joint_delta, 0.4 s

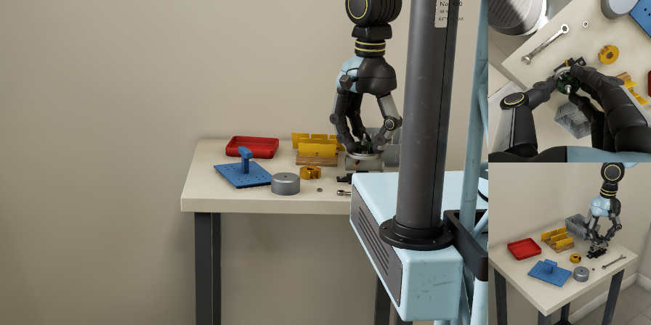R joints 13 30 29 116 -22 38 -16, 633 110 949, 2 2 -100, 69 72 3, 45, tips 0 -37 176, 30 9 178, 0 31 178, -30 9 179. Torso joints 504. Camera -935 483 1426, 95 -8 -31, -8 -100 1

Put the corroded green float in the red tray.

R501499501500501501499482t500508498i500498498m500496499r500498498
